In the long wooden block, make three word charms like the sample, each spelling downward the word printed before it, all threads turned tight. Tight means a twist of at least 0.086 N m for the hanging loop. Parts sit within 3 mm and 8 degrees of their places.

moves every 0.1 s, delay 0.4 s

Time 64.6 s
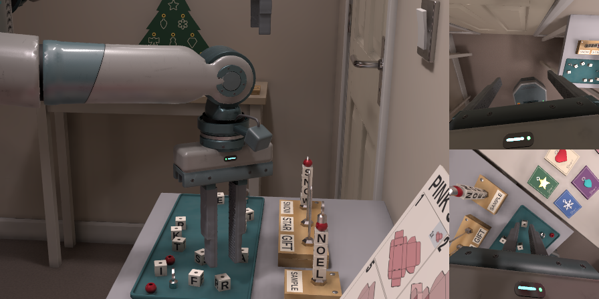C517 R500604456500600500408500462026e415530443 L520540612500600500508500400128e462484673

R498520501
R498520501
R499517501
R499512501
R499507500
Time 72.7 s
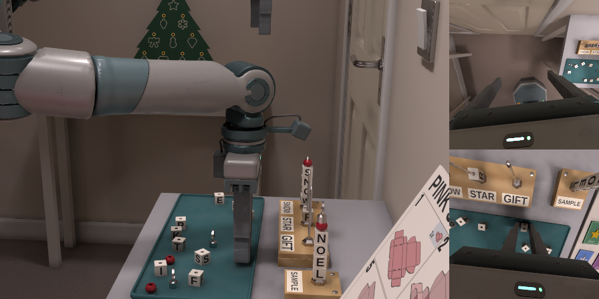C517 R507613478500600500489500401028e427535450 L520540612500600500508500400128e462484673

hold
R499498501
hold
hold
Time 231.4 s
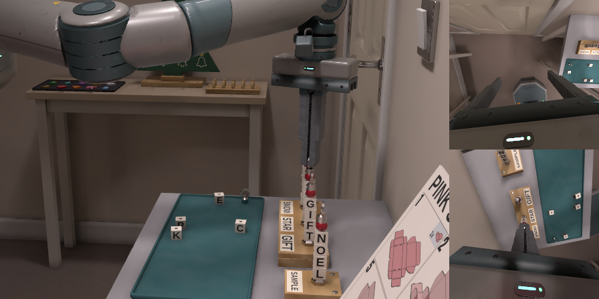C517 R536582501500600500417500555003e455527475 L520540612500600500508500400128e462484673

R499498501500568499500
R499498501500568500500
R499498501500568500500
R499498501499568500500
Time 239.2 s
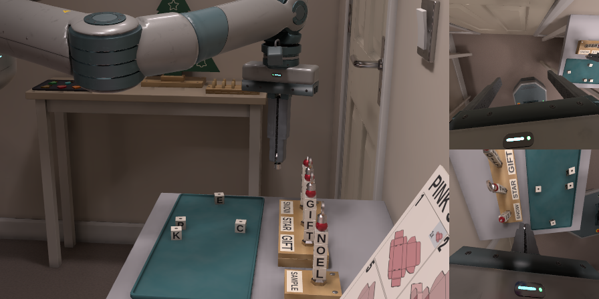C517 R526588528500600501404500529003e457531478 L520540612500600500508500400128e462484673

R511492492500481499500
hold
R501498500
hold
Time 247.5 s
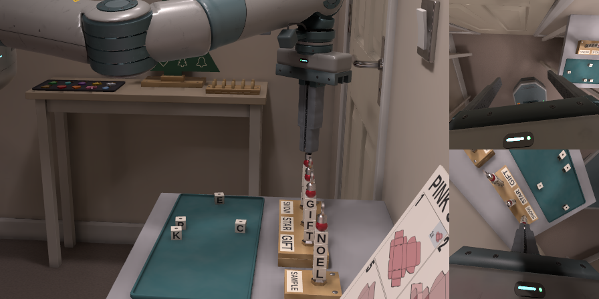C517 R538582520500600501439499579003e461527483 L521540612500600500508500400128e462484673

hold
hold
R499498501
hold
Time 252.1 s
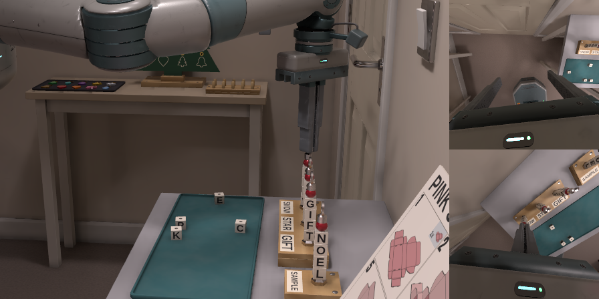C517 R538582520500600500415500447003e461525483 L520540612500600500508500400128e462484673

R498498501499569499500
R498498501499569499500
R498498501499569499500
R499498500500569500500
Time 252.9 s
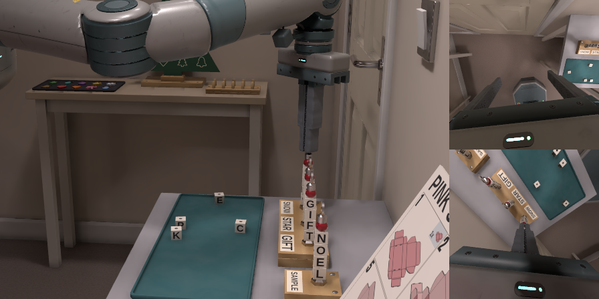C517 R538582520500600500447500585003e461527483 L520540612500600500508500400128e462484673

hold
hold
R499498501499500500521
hold
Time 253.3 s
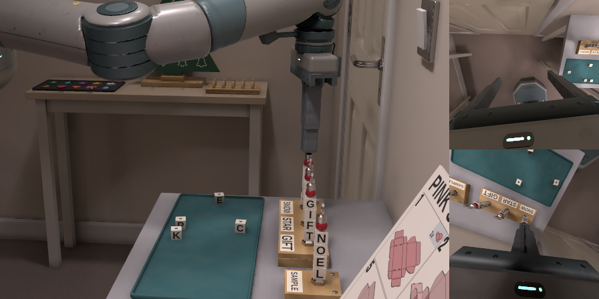C517 R538582520500600501486499599003e461528483 L521540612500600500508500400128e462484673

hold
hold
R498499501500496500500
R498499501500477500500
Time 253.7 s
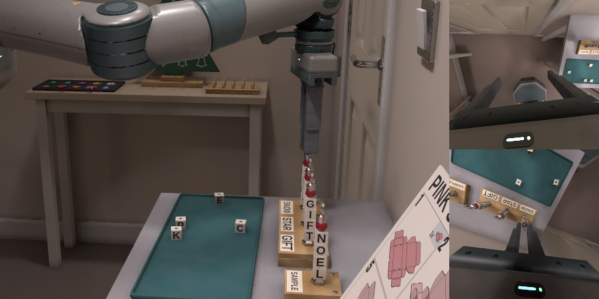C517 R538582520500600500487500599024e461528483 L520540612500600500508500400128e462484673

R498499501500454500500
R499499501501437500500
R499498501501429500500
R499499500500427500500
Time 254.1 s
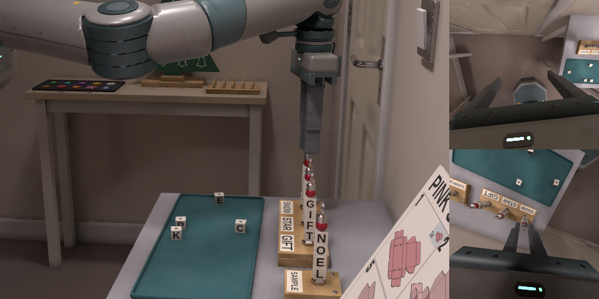C517 R538582520500600500484500599024e462528484 L521540612500600500508500400128e462484673

R499499500500426500500
R499499501500426500500
R499498501501426500500
R498498501500427500500
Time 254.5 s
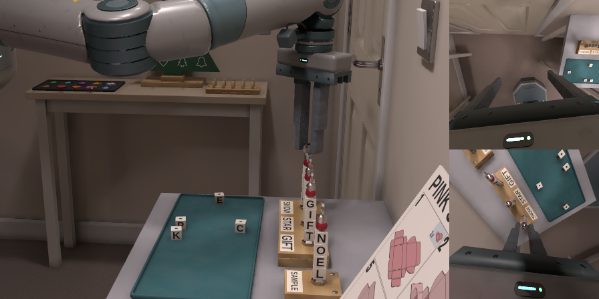C517 R538582520500600500426500567024e461527483 L520540612500600500508500400128e462484673

R498498501500427500500
R499498501500426500500
R499499501500426500500
R499499501500426500500
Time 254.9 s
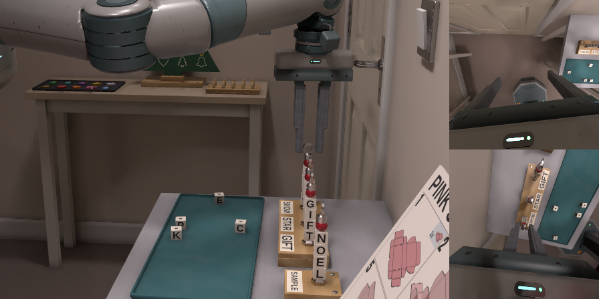C517 R538582520500600500401500489024e461526483 L521540612500600500508500400128e462484673

R498499501500429500500
R499498501500440500500
R499498501500454500500
R499498501500471500500
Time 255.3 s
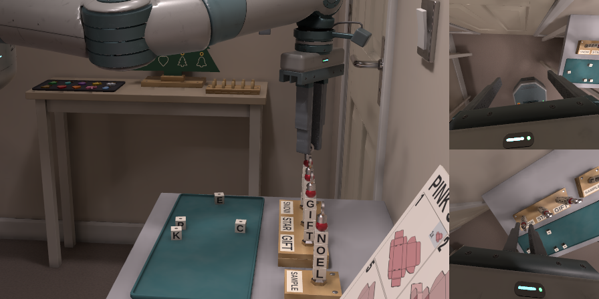C517 R538582520500600500441500419024e461524483 L520540612500600500508500400128e462484673

R499499501500483500500
hold
hold
hold
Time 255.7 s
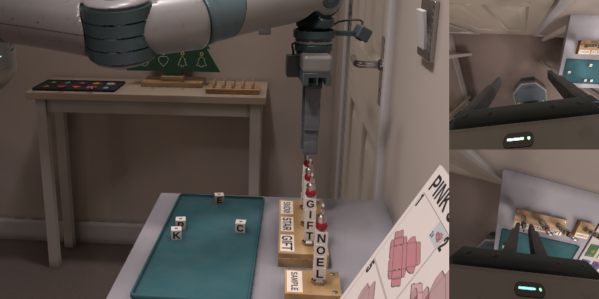C517 R538582520500600500503500400024e461524483 L520540612500600500508500400128e462484673

R498498501500500500476
hold
hold
hold
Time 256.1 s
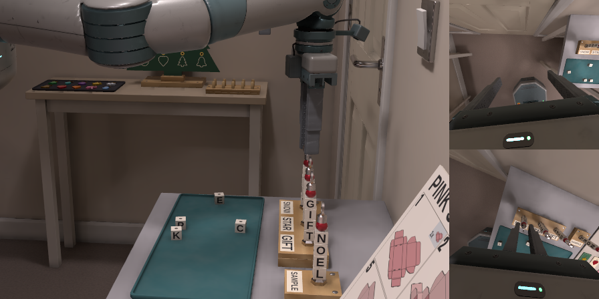C517 R538582520500600500514500401024e461524483 L520540612500600500508500400128e462484673

R499498501500504500500
R499498501500522500500
R499498501500543500500
R499499501499559500500
R499499501499566500500
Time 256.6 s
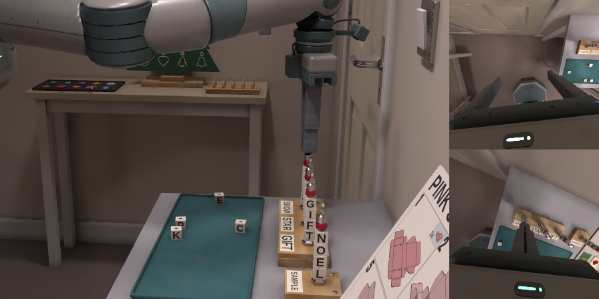C517 R538582520500600500514500401003e461524483 L521540612500600500508500400128e462484673

R498498501500569500500
R498498501500569499500
R498498501500569499500
R499498501500569500500
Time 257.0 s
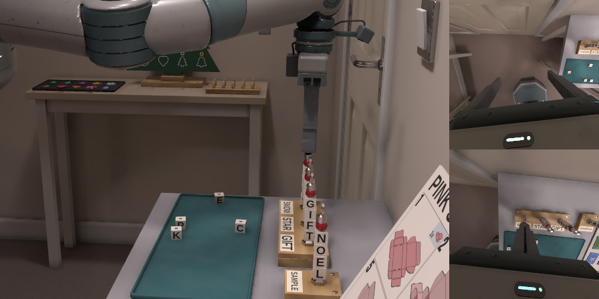C517 R538582520500600500477500403003e461524483 L520540612500600500508500400128e462484673

R499498501500569500500
R499498501500569500500
R499498501499569500500
R499498501499569500500
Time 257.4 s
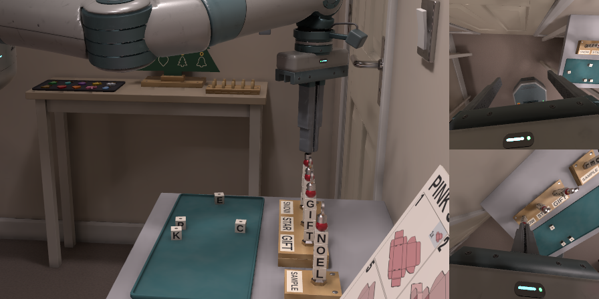C517 R538582520500600500415500447003e461525483 L521540612500600500508500400128e462484673

R499498501499569500500
R499498500500569499500
R498499500500569499500
R498499500500566499500
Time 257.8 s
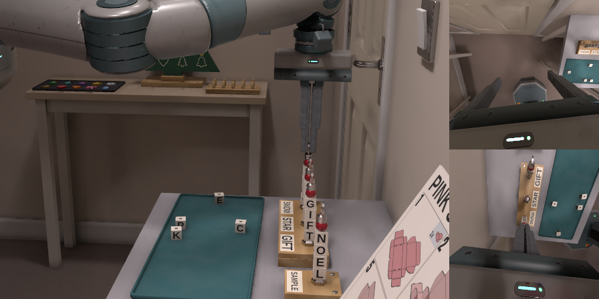C517 R538582520500600500403500523003e461526483 L521540612500600500508500400128e462484673

R499499501499548500500e502499504
hold
R499498501
hold
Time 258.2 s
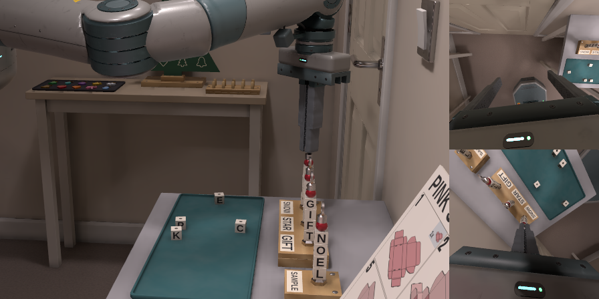C517 R538582520500600500447500585003e461527483 L521540612500600500508500400128e462484673

hold
hold
hold
hold
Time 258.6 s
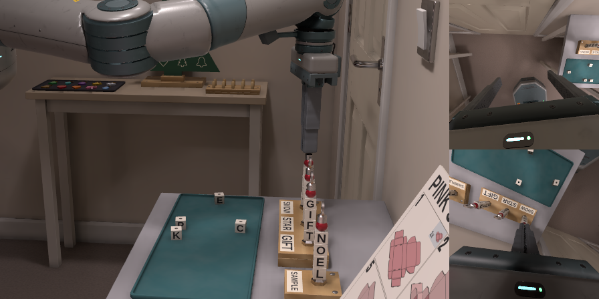C517 R538582520499600500486500599003e461527484 L521540612500600500508500400128e462484673

hold
R498498500
hold
hold
R498498501500500500521
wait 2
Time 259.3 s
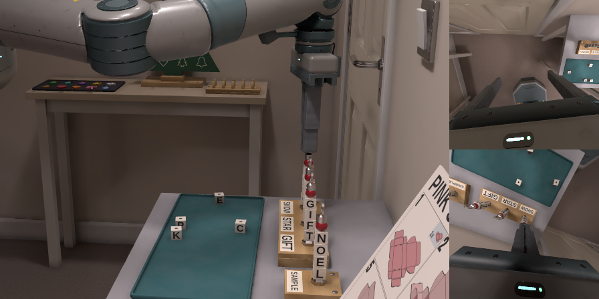C517 R538582520500600500486500599003e461527483 L521540612500600500508500400128e462484673

R499499501
R499499501500488500500
R499499501500466500500
R499499501500445500500
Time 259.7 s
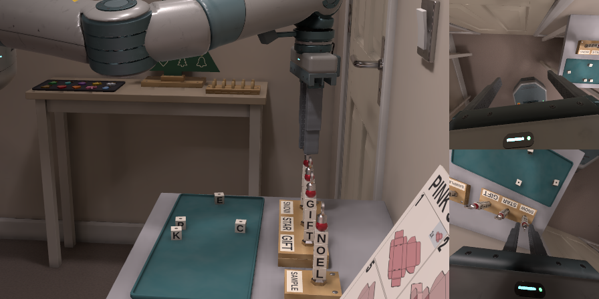C517 R537582520500600500486500599024e461527483 L520540612500600500508500400128e462484673

R499499501500432500500
R499498501500428499500
R499498501500426499500
R498498500500426500500
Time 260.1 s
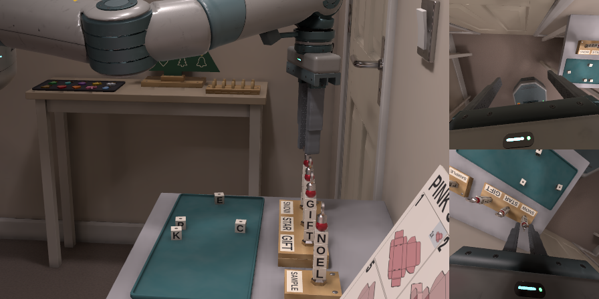C517 R537582520500600500467500594024e461527483 L521540612500600500508500400128e462484673

R498498500500426500500
R499499501500426500500
R499499501500427500500
R499499501500427500500
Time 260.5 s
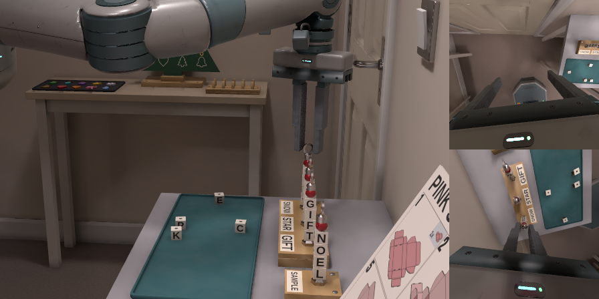C517 R537582520500600500409500541024e461526483 L520540612500600500508500400128e462484673

R498498501500427500500
R498498501500426500500
R499498501500426500500
R499499501500433500500
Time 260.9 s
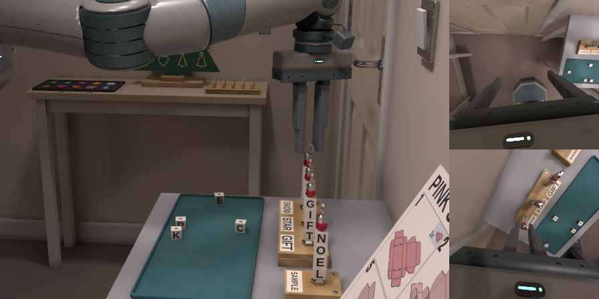C517 R537582520500600500409500459024e461525482 L520540612500600500508500400128e462484673

R499499501500446500500
R499499501500463500500
R499498501500478500500
R499498500500489500500
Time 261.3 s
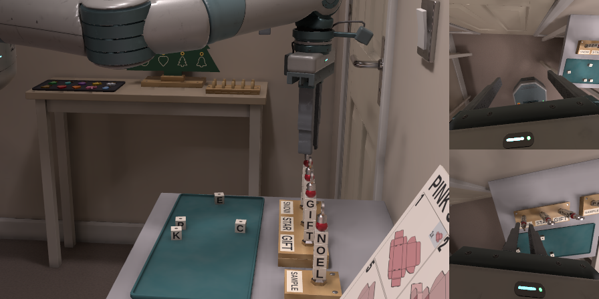C517 R537582520500600500469500405024e461524482 L520540612500600500508500400128e462484673

hold
hold
hold
R498499501500500500476
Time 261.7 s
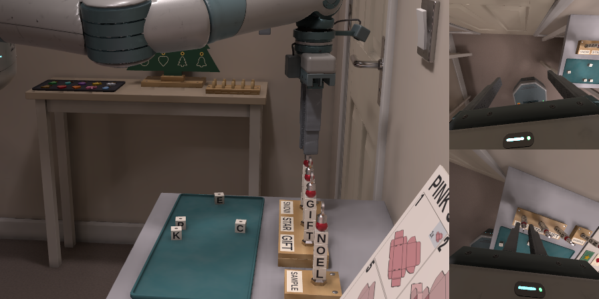C517 R538582520500600500511500401024e461523482 L520540612500600500508500400128e462484673

hold
hold
hold
R499499501499512500500
R499499501499533500500
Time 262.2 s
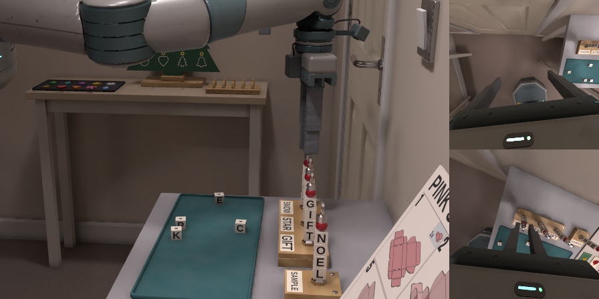C517 R538582519500600500513500401013e461523482 L520540612500600500508500400128e462484673

R499499501499552500500
R499499501500564500500
R499499500500567500500
R499499500500569500500
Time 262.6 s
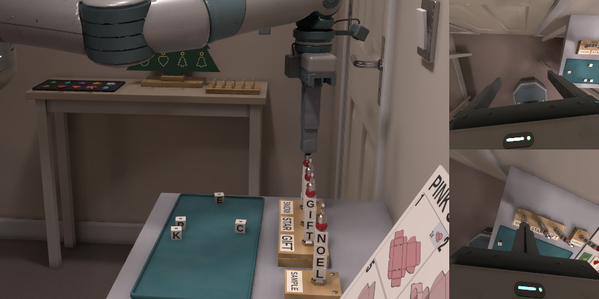C517 R537582520500600500511500401003e461523482 L520540612500600500508500400128e462484673

R499499500499569500500
R499499501499569500500
R499499501499569500500
R498499501499569500500
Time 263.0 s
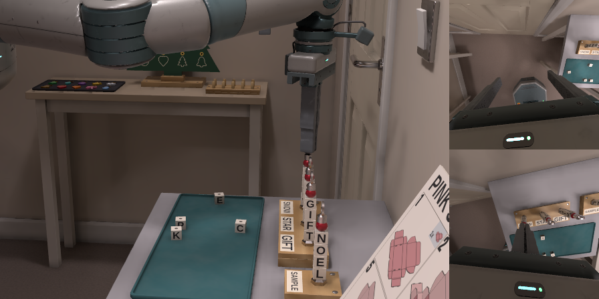C517 R537582520500600500450500414003e461524483 L520540612500600500508500400128e462484673

R498498500499569500500
R498498500499569500500
R498498500499569500500
R499498500499569500500
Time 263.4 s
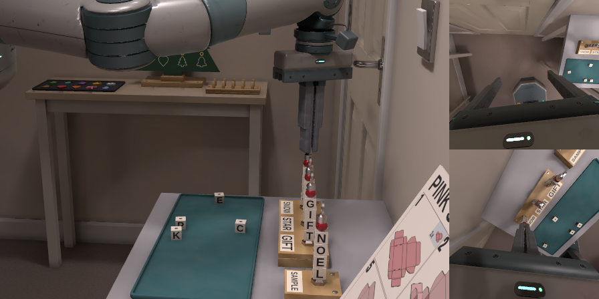C517 R538582520499600501403499474003e461525483 L520540612500600500508500400128e462484673

R499498500499569500500
R498498500499569500500
R498498501499558500500
R498499501499537500500
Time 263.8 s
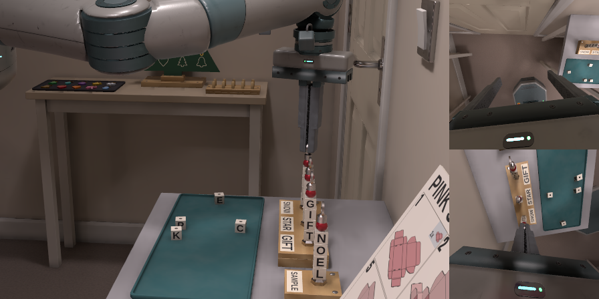C517 R537582520500600501413499550003e461526483 L521540612500600500508500400128e462484673

hold
hold
hold
hold
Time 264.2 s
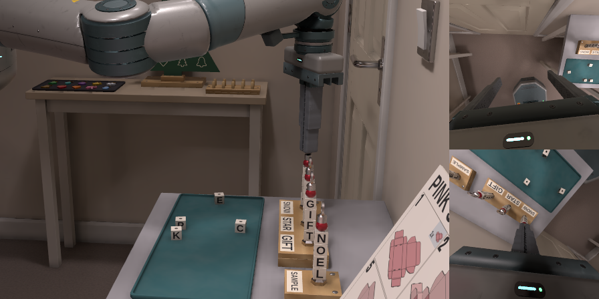C517 R537582520500600501472500596003e461527483 L521540612500600500508500400128e462484673

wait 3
R499499501
hold
hold
R499499501500500500521
hold
hold
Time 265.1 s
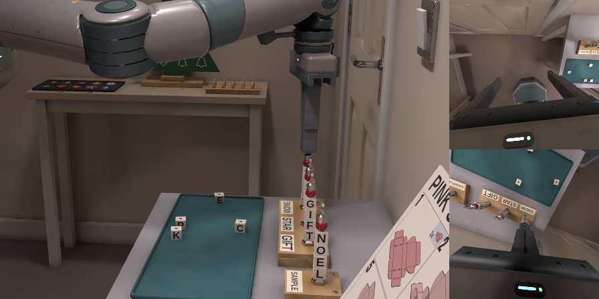C517 R537582520500600500487500599003e461527483 L520540612500600500508500400128e462484673

hold
R498499501500487500500
R498499501500465500500
R499498501500444500500
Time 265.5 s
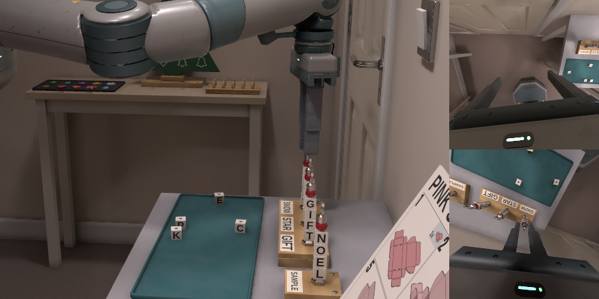C517 R538582520500600500487500599024e461527483 L520540612500600500508500400128e462484673

R499498501500432500500
R499498501500428500500
R499499501500427500500
R499498501500427500500
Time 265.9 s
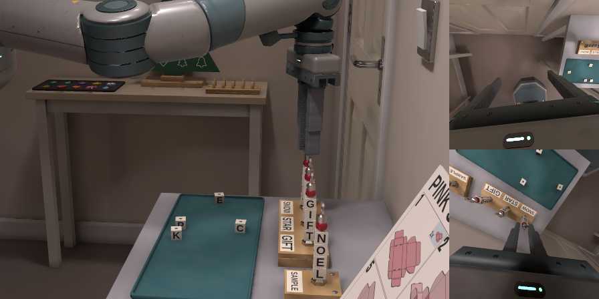C517 R537582520500600500466500594024e461527483 L520540612500600500508500400128e462484673

R499498501500426500500
R499498501500426500500
R498499500500426500500
R498499500500427500500
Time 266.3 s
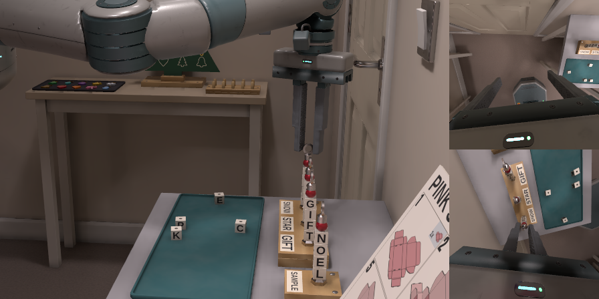C517 R538582520500600500409500541024e461526483 L520540612500600500508500400128e462484673

R498499501500427500500
R499498501500426500500
R499498501500426500500
R499498501500433500500
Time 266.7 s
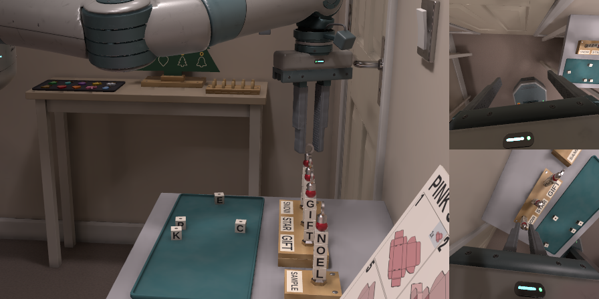C517 R538582520500600500409500459024e461525483 L520540612500600500508500400128e462484673

R499499501500447500500
R499499501500463500500
R499499501500478500500
R499498501500488500500
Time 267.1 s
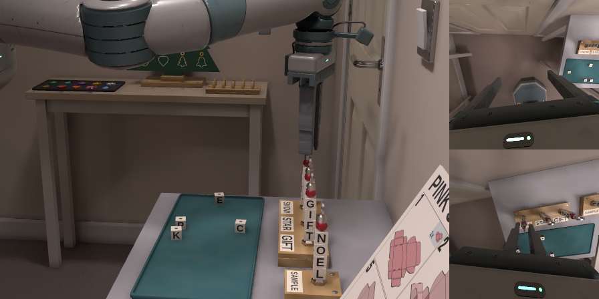C517 R537582520500600500469500405024e461524483 L520540612500600500508500400128e462484673

hold
hold
hold
R498499501500500500476
